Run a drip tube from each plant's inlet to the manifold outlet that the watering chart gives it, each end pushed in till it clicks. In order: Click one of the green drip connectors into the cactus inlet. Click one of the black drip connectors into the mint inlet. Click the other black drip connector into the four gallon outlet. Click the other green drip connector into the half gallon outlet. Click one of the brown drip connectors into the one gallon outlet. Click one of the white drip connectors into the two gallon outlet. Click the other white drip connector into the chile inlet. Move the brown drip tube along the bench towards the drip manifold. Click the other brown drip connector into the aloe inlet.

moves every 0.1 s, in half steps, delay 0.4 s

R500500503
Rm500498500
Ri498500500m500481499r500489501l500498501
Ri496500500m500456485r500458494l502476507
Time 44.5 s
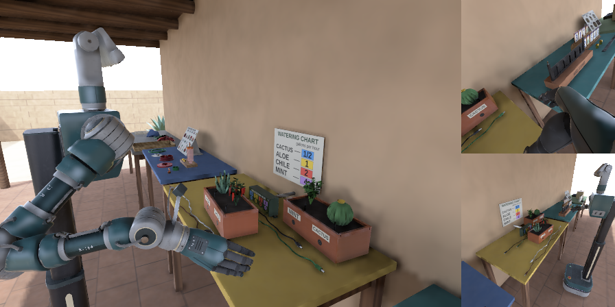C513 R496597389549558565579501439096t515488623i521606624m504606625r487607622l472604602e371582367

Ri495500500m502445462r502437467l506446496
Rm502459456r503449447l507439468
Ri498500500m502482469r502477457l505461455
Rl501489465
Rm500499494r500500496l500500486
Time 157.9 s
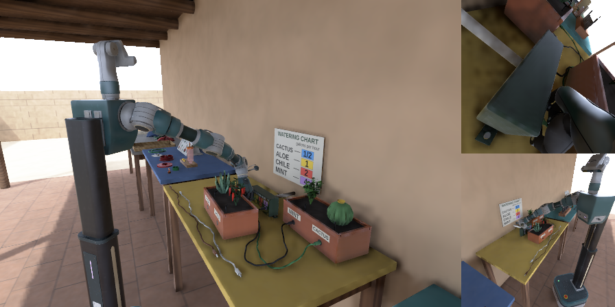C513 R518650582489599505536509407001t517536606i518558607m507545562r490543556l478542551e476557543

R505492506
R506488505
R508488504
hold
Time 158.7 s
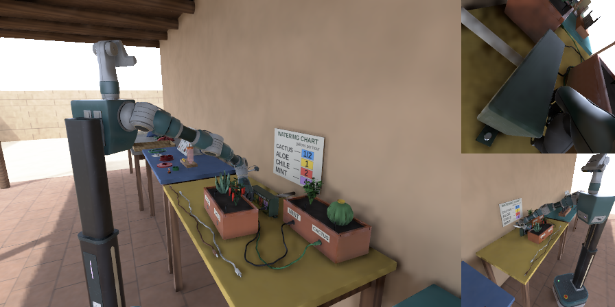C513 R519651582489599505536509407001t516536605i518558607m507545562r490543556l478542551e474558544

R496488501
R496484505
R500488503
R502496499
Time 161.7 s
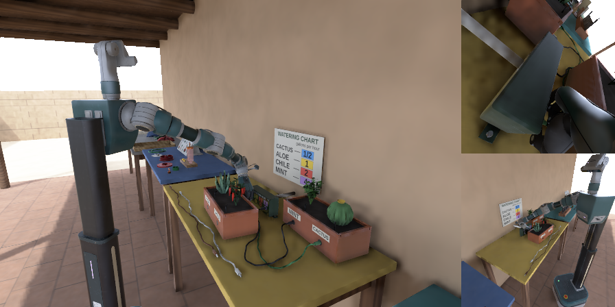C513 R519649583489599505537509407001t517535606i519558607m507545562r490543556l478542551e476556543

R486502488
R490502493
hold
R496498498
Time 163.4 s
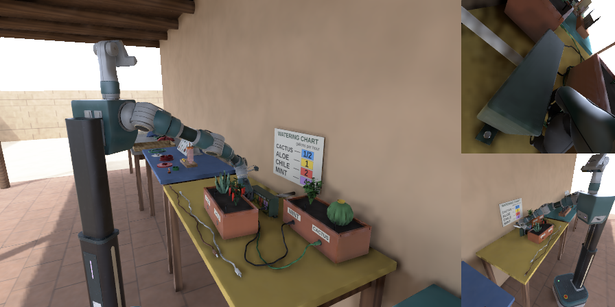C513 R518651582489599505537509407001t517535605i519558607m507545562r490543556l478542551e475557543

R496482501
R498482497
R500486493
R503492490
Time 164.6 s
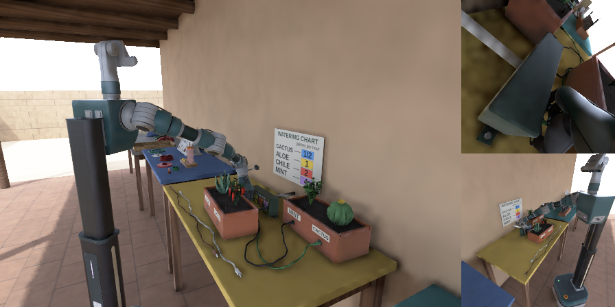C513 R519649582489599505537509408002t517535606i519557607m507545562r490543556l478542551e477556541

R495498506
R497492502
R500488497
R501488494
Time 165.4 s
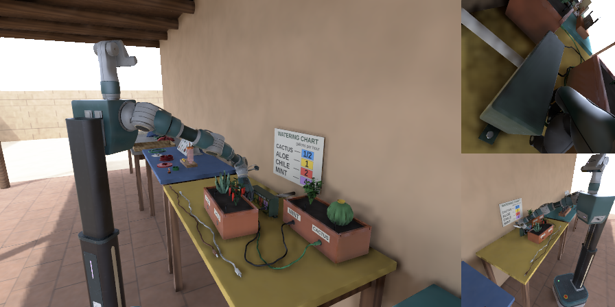C513 R519650583489599505537509407002t517535606i519557607m507545562r490543556l478542551e475557543

R500496500
R503496500
hold
hold
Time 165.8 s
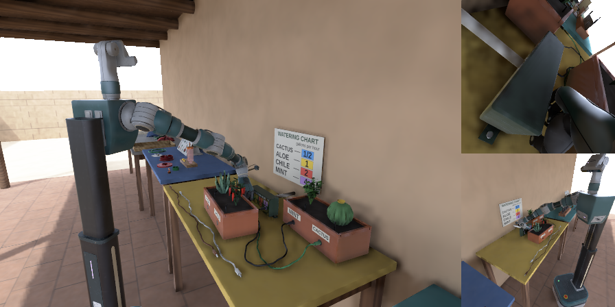C513 R519649583489599505537509407002t517535606i519557607m507545562r490543556l478542551e476557543

hold
R497498500505502486500t505515492
R498498501508502477500
R500498500507502482500
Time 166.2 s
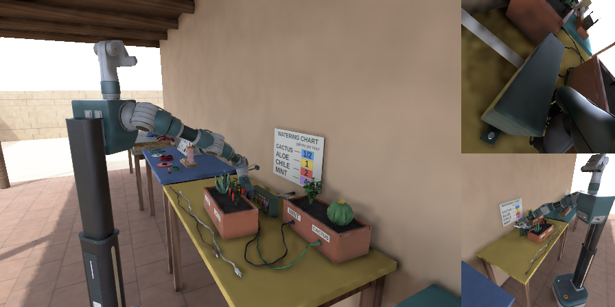C513 R520649583489599505537509407002t517535606i519557607m507545562r490543556l478542551e475557544

R501498502
R504496502502502499500
R507496502502504499500
R507496502
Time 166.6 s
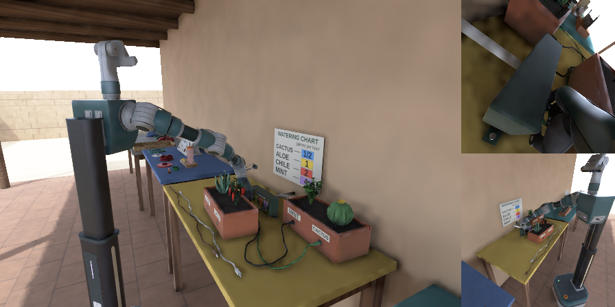C513 R520650584499600509537508407002t518535606i519557607m507545562r490543556l478542551e477556541

hold
hold
R510494503496500505500
R511494504494500509500
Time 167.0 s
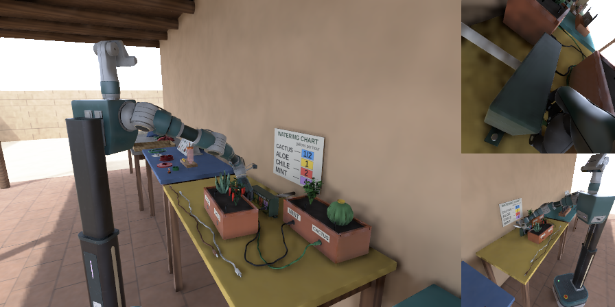C513 R520650584500600510535509407002t518535606i519557607m507545562r490543556l478542551e478556540

R510494503500494503500
R508496501506488491500
R506498498508496484500
R503498500508510484500
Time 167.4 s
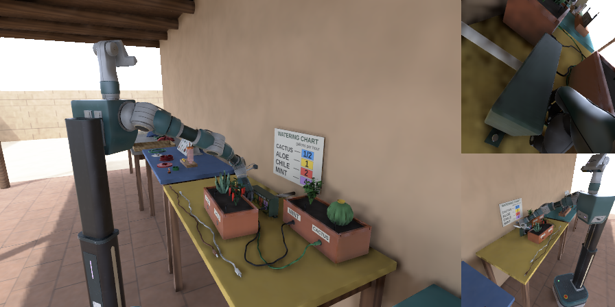C513 R521650584498600508535508407002t517535606i519557607m507545562r490543556l478542551e476557542

R502498503504520495500
R504496505499518506500
R504494502496506511500
R506494501494494512500
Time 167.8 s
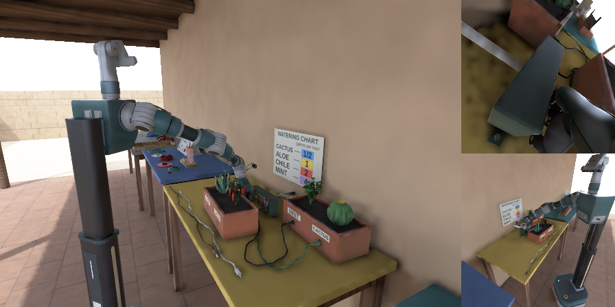C513 R522650584504599511538509408002t518535606i519557606m507545562r490543556l478542551e478556540

R506494501498492504500
R506496501500494497500
R506496501502498496500
hold
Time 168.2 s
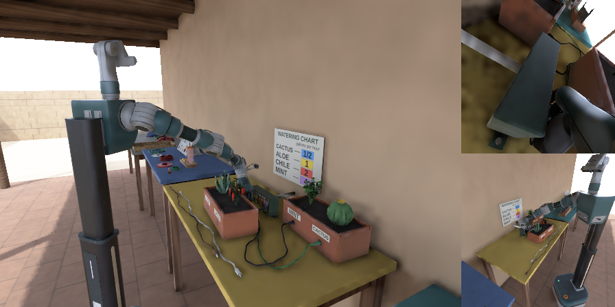C513 R521650585501600509531509405001t517535606i519557606m507545562r490543556l478542551e475557543

hold
R500496500500498500500
R496496498500496500500
R492496496500494500500
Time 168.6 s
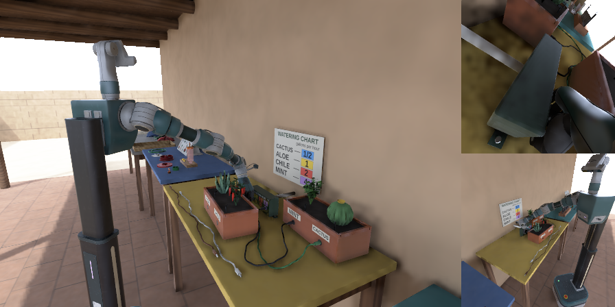C513 R522650584501600509534509406001t517535606i519557606m507545562r490543556l478542551e476557543

R491496494
R491496494500498500500
hold
hold
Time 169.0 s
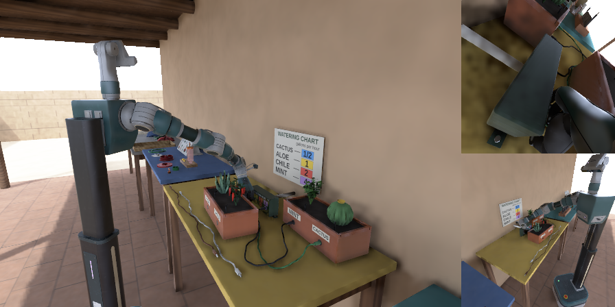C513 R521650584501600509535509407001t518535606i519557606m507545562r490543556l478542551e476557542

Rt502512494i502489494
Rt501504498i501496498
Rt500499500i499500500
Rt500499500i500501500
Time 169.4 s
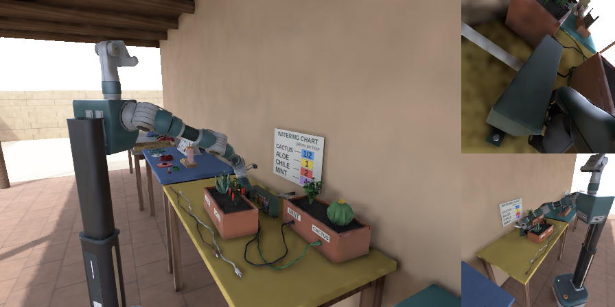C513 R521650584500600509537509407002t519534606i519557606m507545562r490543556l478542551e478556540

Rt500498500i500502500
Rt500498500
Rt499495500i499506500m500499502r500499501l500499501
Rt498495500i498506500m500499506r500499502l500500503
Rt498497500r500498506l501498505
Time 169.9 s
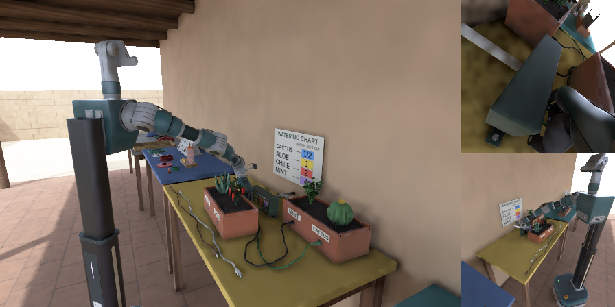C513 R521649584500600509537509407004t520533607i519559607m507545562r490543556l478542551e478556540

Rt499500500i499502501m500500506r500499504l500499503
Rm499500506r500499507l501498505
Rr500499505
R497498500m500500503r500499503
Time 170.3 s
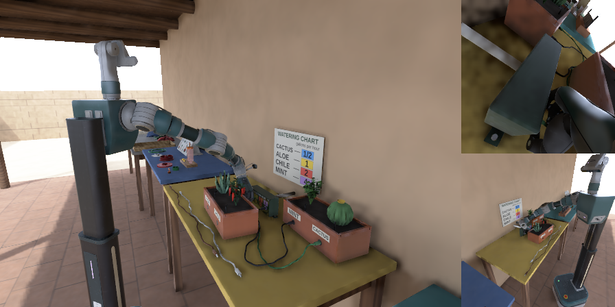C513 R520650584500600509537509407012t518527607i518565607m507544566r490542557l478541553e478556540

Rr500500502l500500501
R494494499t500497500i500502500m500500501r500500501l500500501
R490474497t499497500i499503500
R488452497502498499500
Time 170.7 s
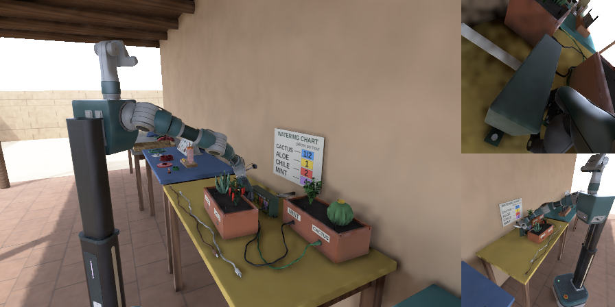C513 R520650584500600509537509407012t518528607i517566608m506544573r490540565l479539558e478556540

R485434506502498493500i500501500
R480426520505496486500
R476420545509492478500
R476420561511490472500
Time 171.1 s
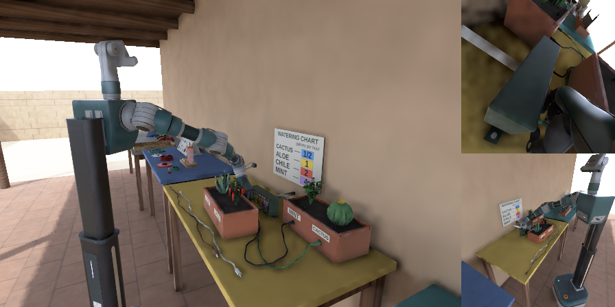C513 R520646584501600509537509407016t517525607i517568608m506544574r490540566l479539559e479555539

R474420569513490468500
R474420569515490466500
R476420568518488467500
R475420566518488467500
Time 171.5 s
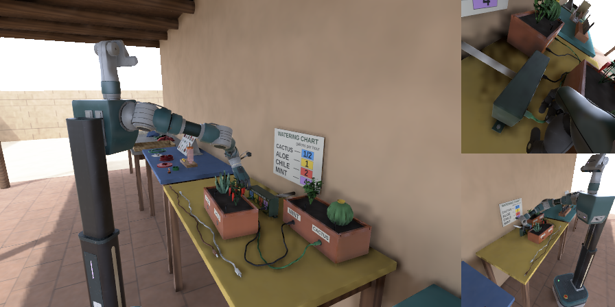C513 R517631591512598515542508410016t517525607i517569608m506544574r490540566l479539560e485547534

R468426564517486470500
R457434560518482471500
R442450549516476475500
R427464540514472479500
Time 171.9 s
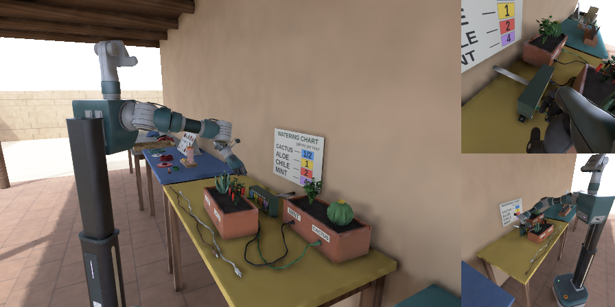C513 R513614606533590527551507414016t517525607i517569608m506544574r490540566l479539560e485541537

R412484523512468483500
R402498513510466487500
R396514501506464491500e496498511
R392522496504462495500e495490516
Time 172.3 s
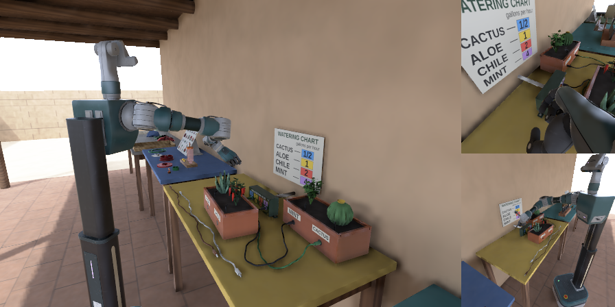C513 R504602618544579543564506424016t517525607i517569608m506544574r490540566l479539560e484538541

R392524493502462496500e493508510
R391526495500462497500
R393530498499464498500
R396532505496464501500
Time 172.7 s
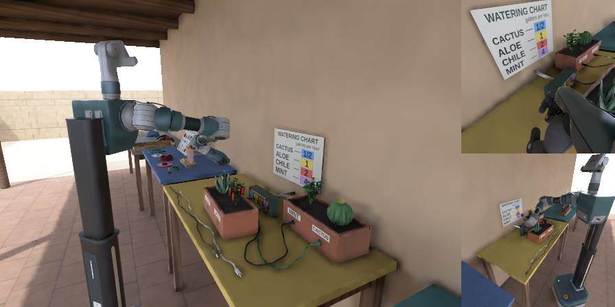C513 R484602621538572558582504442016t517525607i517569608m506544574r490540566l479539560e483538543

R398536511488464501500
R403538518484464502500
R410538523481466502500
R418540527478468501500
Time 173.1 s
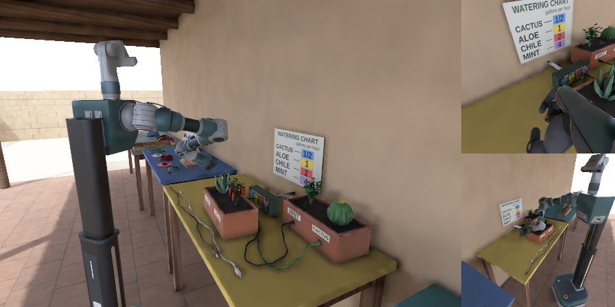C513 R461608621522571566594503466016t517525607i517569608m506544574r490540566l479539560e481541546

R423542530476470501500
R427542532473472500500
R427540532472474499500
R425540534472474496500
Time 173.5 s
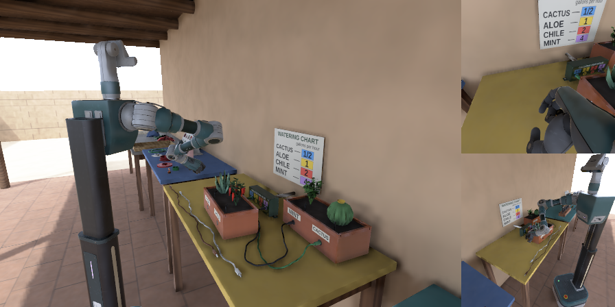C513 R441616625505579561600501490016t517525607i517569608m506544574r490540566l479539560e474545554

R425542534474474495500
R426542535474472495500
R426542535474472492500
R426542535474474492500
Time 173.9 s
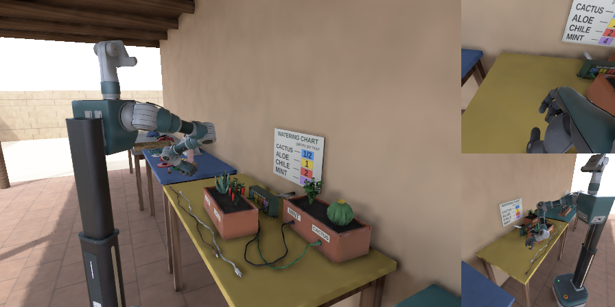C513 R426626631495590544600501510016t517525607i517569608m506544574r490540566l479539560e465547564

R427540532476474491500
R432536529478476491500
R447528522484482492500
R465518516490488493500e449520508
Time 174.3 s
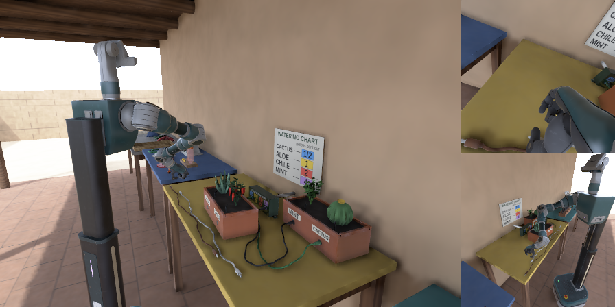C513 R411635638493597524596500529016t517525607i517569608m506544574r490540566l479539560e450550573

R482510506495494496500
hold
hold
hold
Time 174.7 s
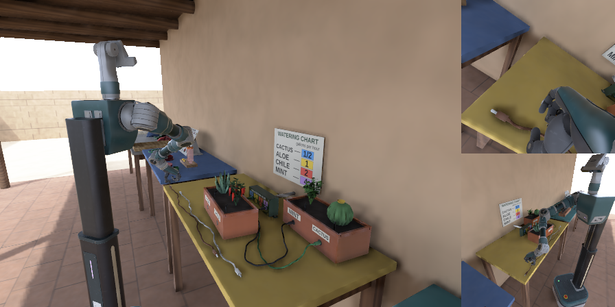C513 R398642643496600509590500543016t517525607i517569608m506544574r490540566l479539560e434553579

hold
R500500500
hold
R502500499
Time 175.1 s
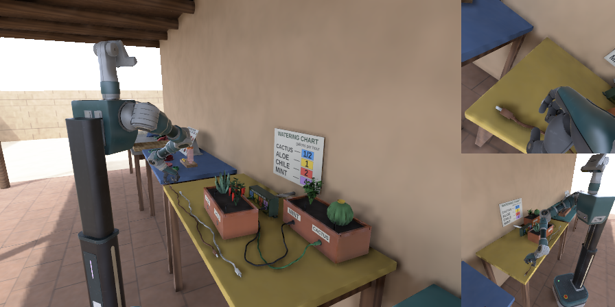C513 R397643644497600507590500544016t517525607i517569608m506544574r490540566l479539560e430555580

hold
hold
hold
R491508512500496500500e483518498
R483520528500494500500e467534492
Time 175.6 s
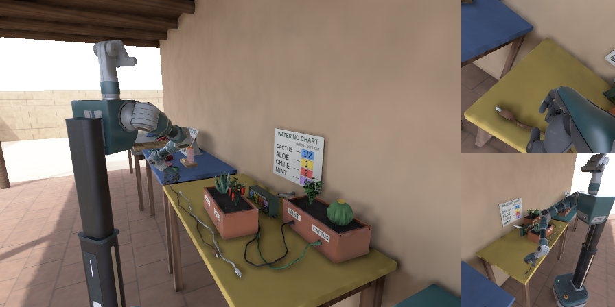C513 R397643644497600507590500544016t517525607i517569608m506544574r490540566l479539560e431555580

R479530538500492500500e447544492
R478534544502490499500e436544488
R480534537502490499500e436540488
R486532525502494499500e441528492
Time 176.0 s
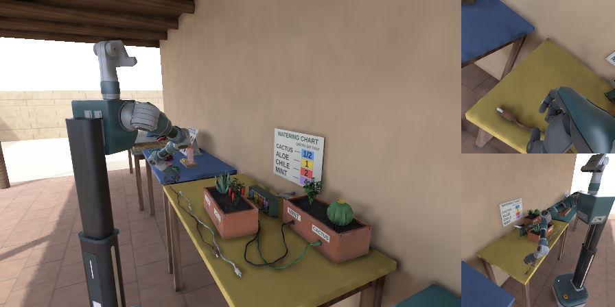C513 R397645646496600507589500546016t517525607i517569608m506544574r490540566l479539560e430556579

R492528513
R496526505502498499500
R498524501
R499520498
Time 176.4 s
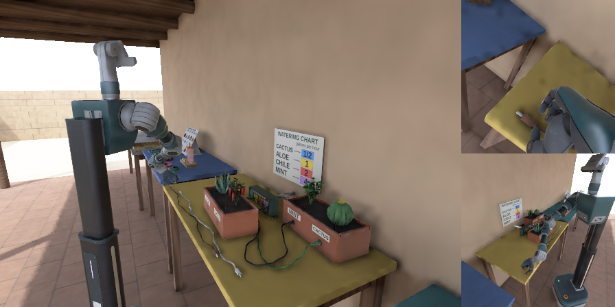C513 R393652654496600506586500551016t517525607i517569608m506544574r490540566l479539560e418565577

R500512497
Ri500501500
hold
hold
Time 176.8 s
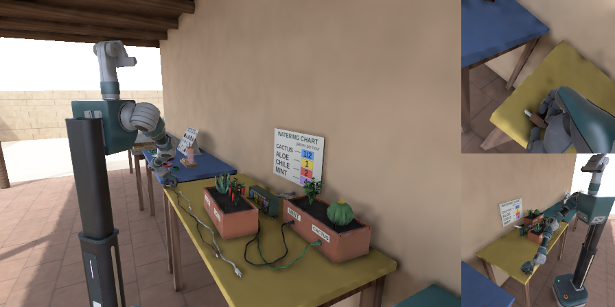C513 R392657655497600506585500552016t517525607i517569608m506544574r490540566l479539560e410568576

Rt501504501i500496501
hold
Ri500496501
Rt501503500i501495500
hold
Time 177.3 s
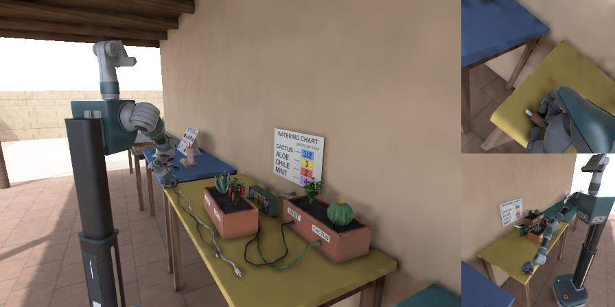C513 R392658655496600507585500552016t517525606i517569607m506544574r490540566l479539560e408568576

Rt500503500i500495500
Ri500496501
Rt500503501i500496501
R499506496t500503501i500496501
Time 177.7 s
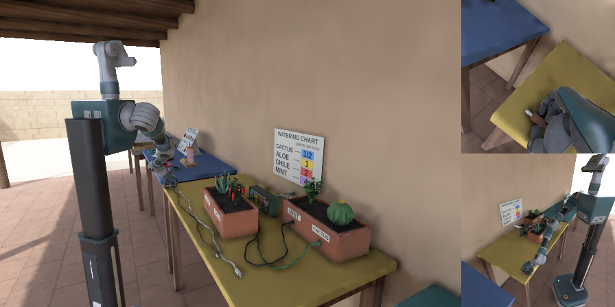C513 R392658655496600507585500552010t517528606i518564607m506544574r490540566l479539560e408568576

Rt500504501i500496501
Rt500499500i500500501
Rt501505497i501495497m500500499r500500499l500500499
Rt501511494i502489493m500500497r500500497l501500497
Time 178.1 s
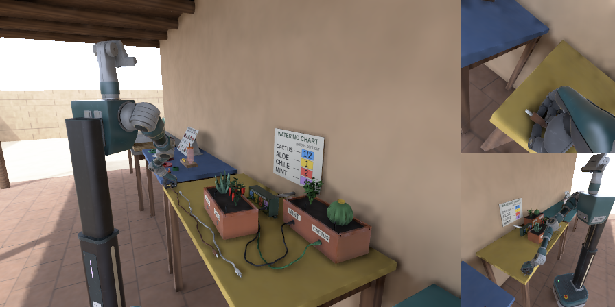C513 R392658656497600507585499552005t517531606i518560607m506544574r490540566l479539560e408568576

Rt502516492i503486491
Ri503487493m500500497r500500497l501501497
Rt502514494i503486494m500500497r500500497l501501497
Rm500500497
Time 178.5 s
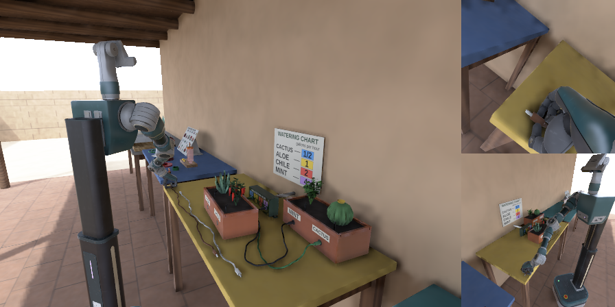C513 R392658656497600507585499552003t517533605i519558606m506544573r490540566l478539559e408568576

Rm500500497r500500497l500500498
hold
Rt502514493i503486493m500500497r500501497l500500498
hold
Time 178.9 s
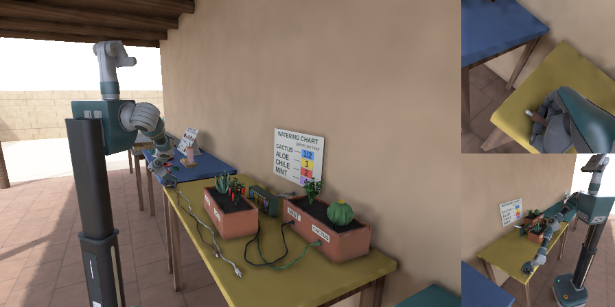C513 R392658655497600507585499552001t517535605i519557606m506544569r490540561l479540555e408568576

Rm500500497r500501498l500501498
hold
Rm500501498r499501499
R499490496
R499466496m500501499r499501499l500501499
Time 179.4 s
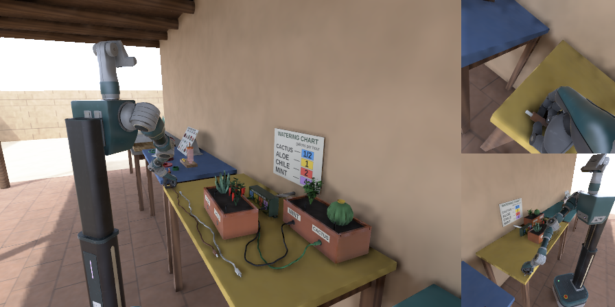C513 R392658655497600507585499552001t517535605i519557606m506544565r490541558l479540553e408568576

R510440493505504504500
R525424486512512506500
R541416482518518507500
R550412477523524508500e600456497
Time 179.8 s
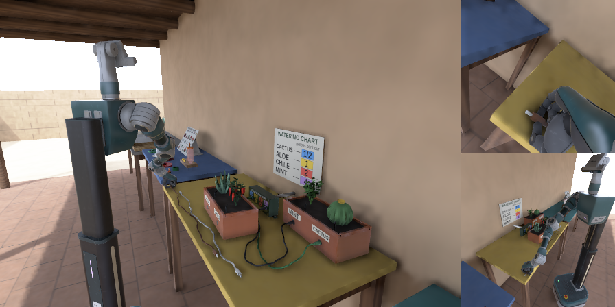C513 R392657655497600507585499552001t517535605i519557607m506545563r490542557l478541551e409568576

R556412475526526508500e596456491
R558414477526526508500
R558418477526526505500
R559420476527528502500
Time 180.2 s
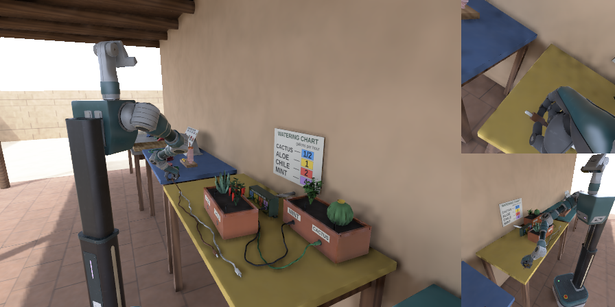C513 R398641653494598517590498544002t517535606i519557607m506545562r490542556l478542551e427562577

R564426475525530504500e559454486
R571432472524530502500e554430495
R579442468520532500500e548426494
R586454465516534498500e540432493
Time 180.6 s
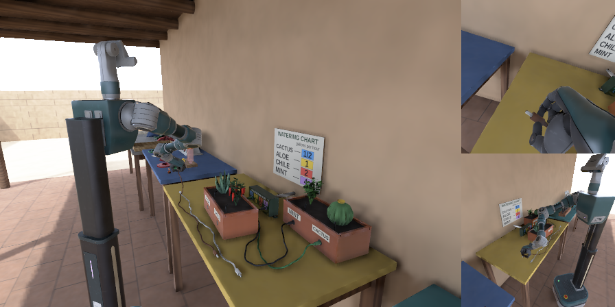C513 R410623650495593537596495526002t517535606i519557607m506545562r490542556l478542551e446554574

R594466465513536498500e540450483
R595478463510536497500e539470476
R598490461506536498500e537490470
R600500463503536500500e536502465
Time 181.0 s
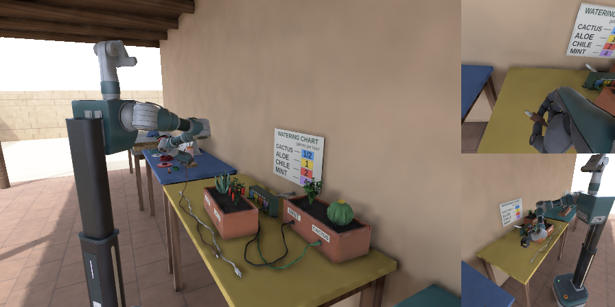C513 R426610645503585553600494503002t517535606i519557607m506545562r490542556l478542551e457542571

R600508463500536500500
R598512464500534500500
R597514462498534501500
R596518461497532502500
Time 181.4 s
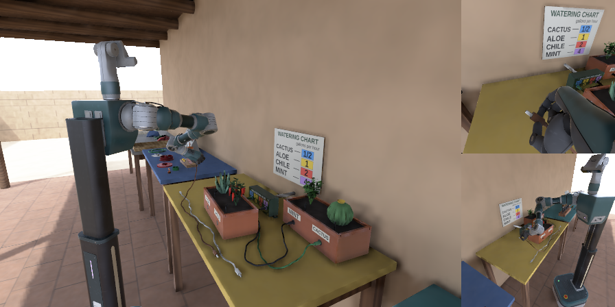C513 R448606637519581556597493477002t517535606i519557607m506545562r490542556l478542551e466535566

R594522459493528508500
R592528459488526511500
R586536458485520516500
R574542459483514520500
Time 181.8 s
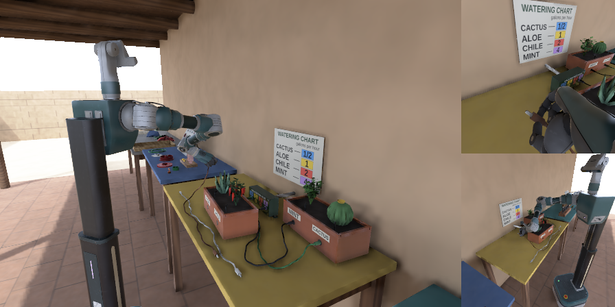C513 R469609630531582549589494454002t517535606i519557607m506545562r490542556l478542551e473536559

R564544459480508523500
R552544463478504524500
R545544466478500527500e505520484
R540546470478498527500
